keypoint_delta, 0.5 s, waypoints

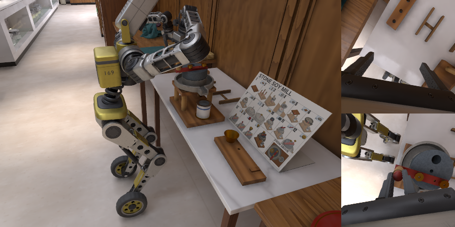R 46 358 1108, -19 97 18, 69 0 73, 21. L 15 445 1527, 20 97 16, 62 0 -79, 110. Base. Camera 697, 0 54 84, 100 -1 0

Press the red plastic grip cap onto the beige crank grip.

R501504501515500514487500484 L500500500 B500500500
